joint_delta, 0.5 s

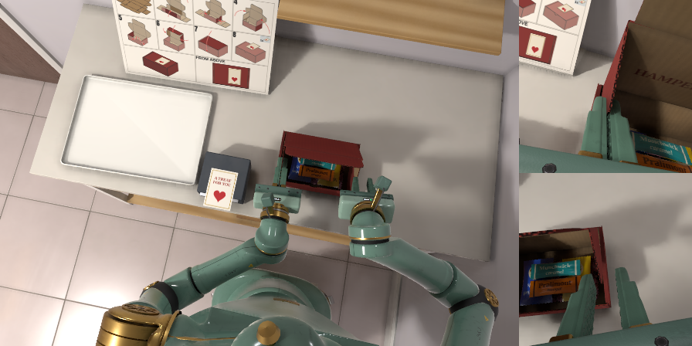R joints 40 30 -58 132 52 -125 100, 448 -121 967, 68 0 -73, 10 -99 9, 21. L joints 8 12 -50 108 -42 -69 91, 471 72 908, 98 6 -20, 7 -100 3, 1. Torso joints 357. Base. Camera 217 68 1923, 21 5 -98, 21 -98 -1

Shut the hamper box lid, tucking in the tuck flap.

R647520547408875405204514 L500500500499499501502499 B500500500
